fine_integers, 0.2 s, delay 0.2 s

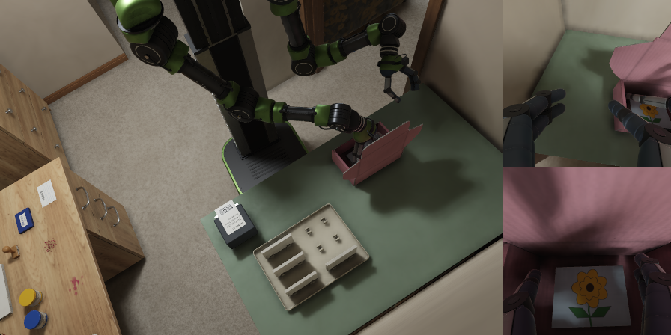R 559 299 909, 54 5 -84, 16 -99 4, 126, tips 0 -75 146, 12 74 147, -12 74 147. L 445 492 1028, 76 12 -64, 16 -99 0, 60, tips 0 39 145, 12 -38 146, -12 -38 146. Base. Camera 1052 -160 2189, -47 3 -88, 41 89 -19
55900,29932,90900,-29958,-2616,-8938,12610,0,-7497,14555,1151,7414,14676,-1151,7442,14690,44549,49183,102793,-27810,-2190,-12935,5966,0,3873,14526,1152,-3803,14630,-1151,-3803,14630,0,0,0

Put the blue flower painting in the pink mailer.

52981,24239,98346,-29673,-2651,-9970,12610,0,-7504,14549,1152,7363,14668,-1151,7352,14673,44533,49160,102812,-27804,-2188,-12936,5983,0,3897,14507,1151,-3755,14646,-1151,-3755,14646,-1,12,3
